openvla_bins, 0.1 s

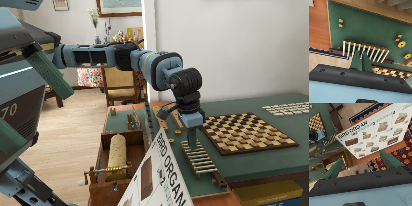R -139 8 247, 54 76 36, -4 46 -89, 110. L 120 132 635, 16 92 37, -14 -35 93, 10. Base. Camera 453, -5 -93 -36

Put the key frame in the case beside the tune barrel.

128 128 128 128 128 128 255 133 134 134 128 128 127 23 128 128 128
